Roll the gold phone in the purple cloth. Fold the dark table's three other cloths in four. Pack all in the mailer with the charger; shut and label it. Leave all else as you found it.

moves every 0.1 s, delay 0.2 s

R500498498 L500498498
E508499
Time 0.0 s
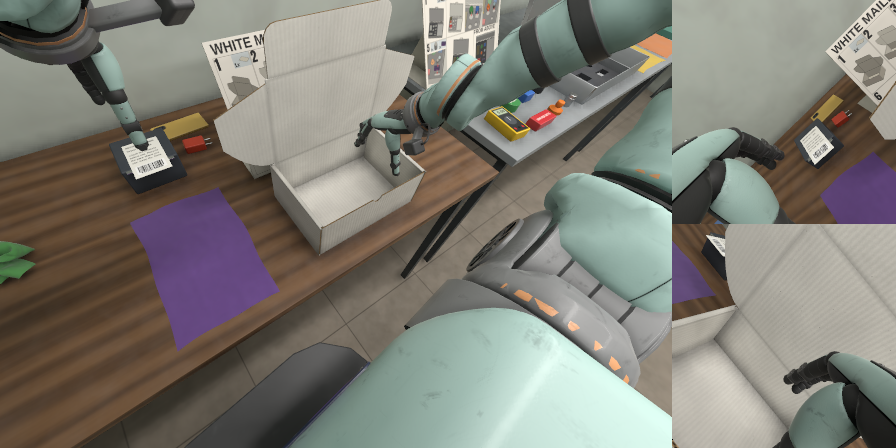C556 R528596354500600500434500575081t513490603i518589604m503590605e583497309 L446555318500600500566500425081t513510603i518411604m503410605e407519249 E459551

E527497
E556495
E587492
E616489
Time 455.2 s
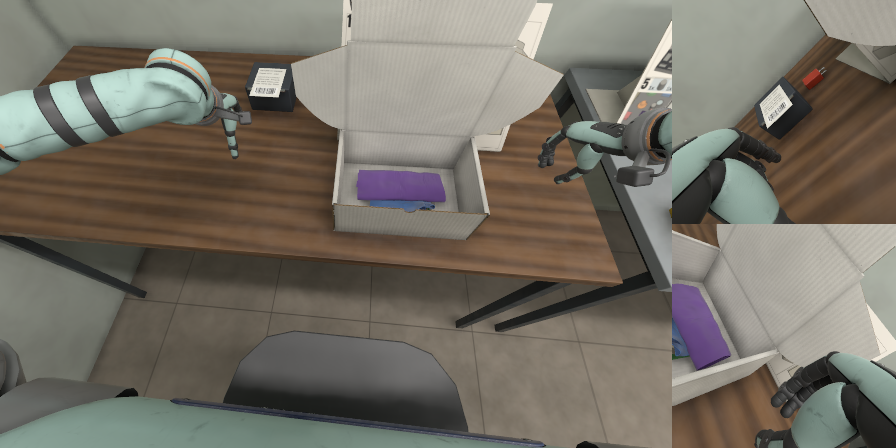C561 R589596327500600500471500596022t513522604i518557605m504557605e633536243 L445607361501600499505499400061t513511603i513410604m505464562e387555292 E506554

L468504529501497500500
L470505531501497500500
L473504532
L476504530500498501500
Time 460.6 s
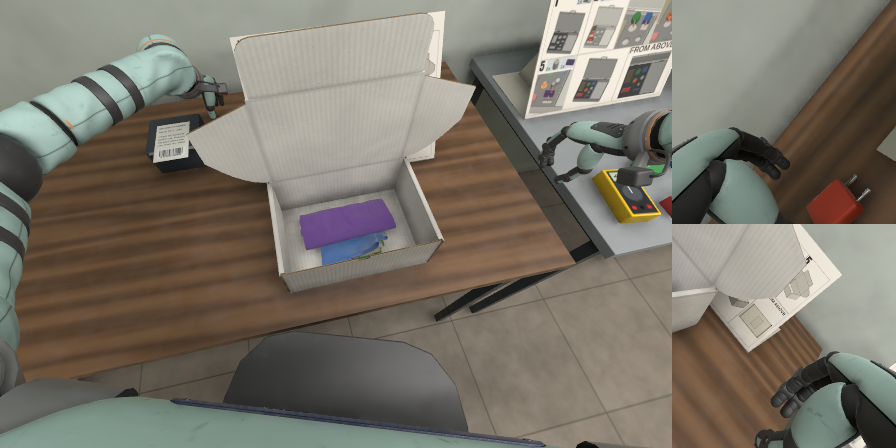C561 R589596327500600500471500596022t513522604i518557605m504557605e633536243 L427624393500600499512499401058t513497605i518427605m503425605e401565302 E506554

L500523501i500499500
L500518499
L500511499
L499505499
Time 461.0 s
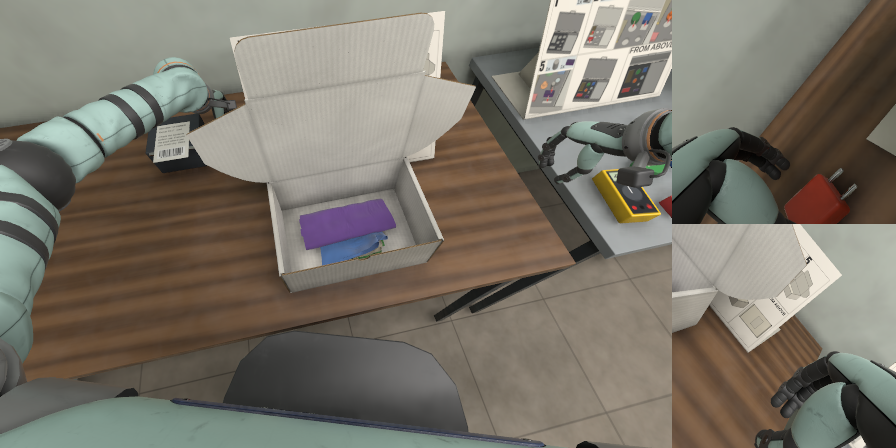C561 R589596327500600500471500596022t513522604i518557605m504557605e633536243 L427632394500600500512500401058t513496605i518425605m503425605e405570303 E506554

hold
hold
L500500498
L500502497501501501500
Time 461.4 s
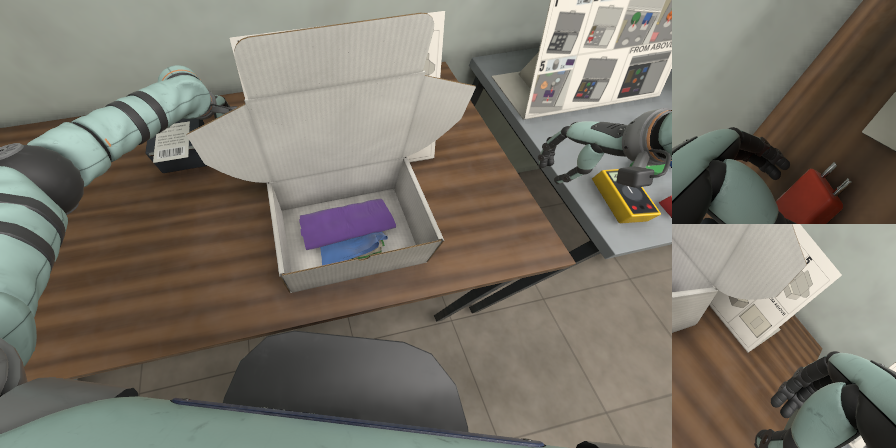C561 R589596327500600500471500596022t513522604i518557605m504557605e633536243 L427634394500600500512500401058t513496605i518425605m503425605e406571303 E506554

L500506497
L500508498
L500507499
L499504499
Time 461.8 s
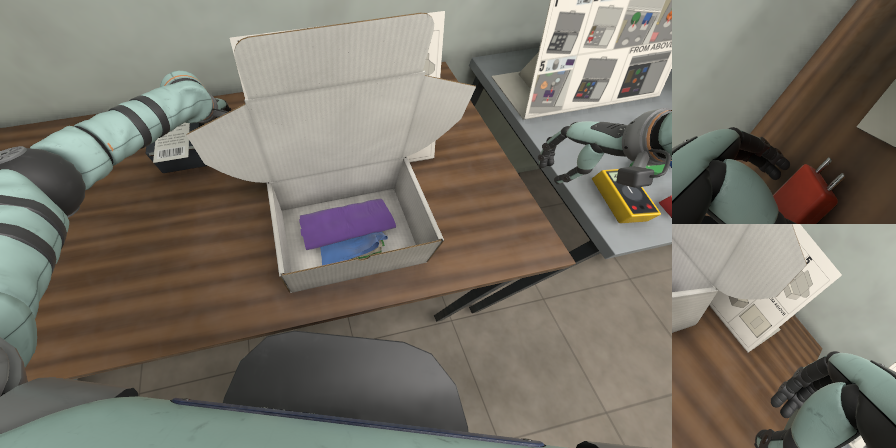C561 R589596327500600500471500596022t513522604i518557605m504557605e633536243 L427637393499600500511501401058t513496605i518425605m503425605e406573302 E506554

hold
hold
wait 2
Lt500498500i500503500m500503500
Lt500492500i500509500m500508500
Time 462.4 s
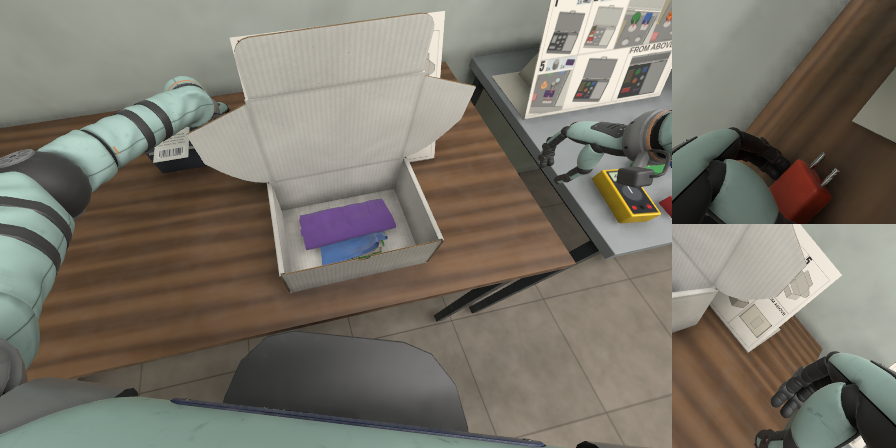C561 R589596327500600500471500596022t513522604i518557605m504557605e633536243 L427639394499600501511501401058t513496605i518425605m503425605e407573302 E506554

Lt500489500i500512500m500512500
Lt500489500i500512500m500512500
Lt500489500i500507500m500511500
Li500505500m500505500
Lt500501500i500501500m500501500
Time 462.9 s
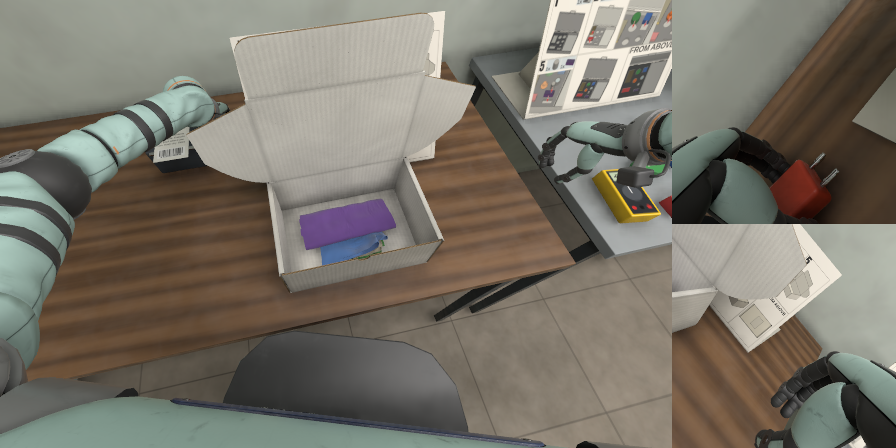C561 R589596327500600500471500596022t513522604i518557605m504557605e633536243 L427639394499600501511501401036t513486605i518438605m504437605e407573302 E506554

Lt500494499i500505499m500502499
Lt500486497i500510498m500505498
Lt501480495i499512497m500507498
hold
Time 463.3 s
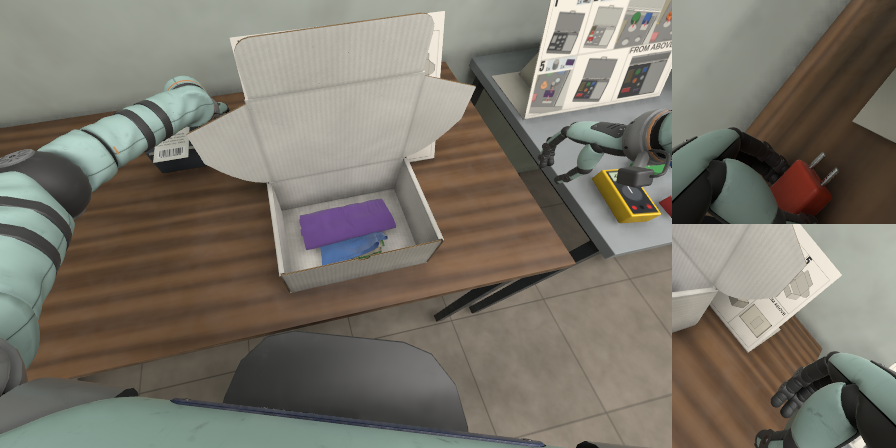C561 R589596327500600500471500596022t513522604i518557605m504557605e633536243 L427639394499600501511501401032t513484605i518440605m503439605e407573302 E506554

Lt501479494i499514496m500509497
Lt501480495
hold
hold
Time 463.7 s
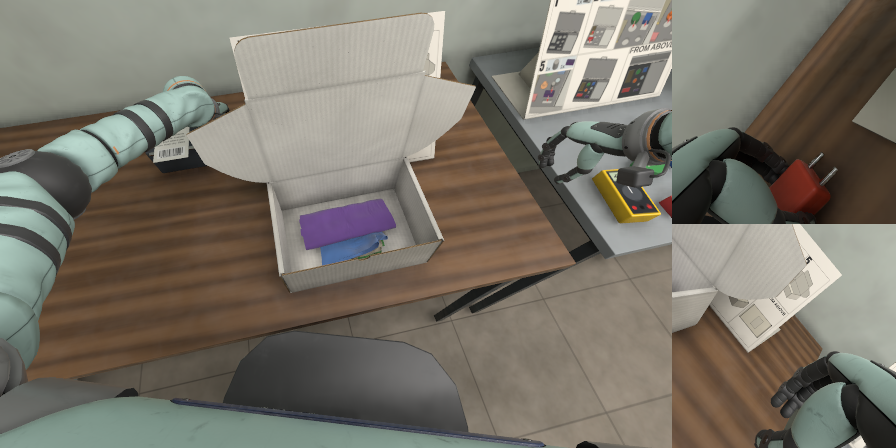C561 R589596327500600500471500596022t513522604i518557605m504557605e633536243 L427639393499600501511501401031t513483604i517440605m503440605e407573302 E506554

hold
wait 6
L500494498
L500489498
L500481499499499500500
